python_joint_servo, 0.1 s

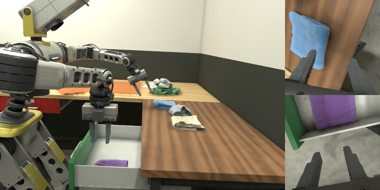R joints 95 64 -104 129 85 -81 -24, 337 -234 856, 0 0 -100, 100 -2 0, 39. L joints 93 76 -98 106 72 -60 -53, 501 378 897, 49 1 -87, -87 -1 -49, 56. Torso joints 350. Base. Camera 455 -966 1184, 2 97 -22, 100 -1 5
right.servo_j([1.657, 1.118, -1.820, 2.247, 1.489, -1.417, -0.418])
right.gripper.move(0.039)
left.servo_j([1.616, 1.323, -1.706, 1.858, 1.256, -1.052, -0.934])
left.gripper.move(0.056)
torso.move(0.350)
base.move(0.000, 0.000, 0.000)

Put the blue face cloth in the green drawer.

left.servo_j([1.593, 1.267, -1.708, 1.753, 1.296, -1.033, -0.997])
